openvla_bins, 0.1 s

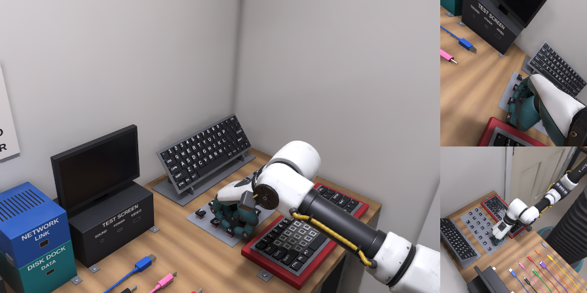R 24 171 815, -5 87 50, -77 -35 54, 4, tips 18 32 106, 18 59 108, 6 43 74, -10 40 66, -22 39 60. Base. Camera 1360, 5 -87 -49

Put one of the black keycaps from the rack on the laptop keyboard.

128 126 127 128 128 128 6 128 128 128 128 128 128 128 128 128 128 128 128 128 128 128 128 128 128
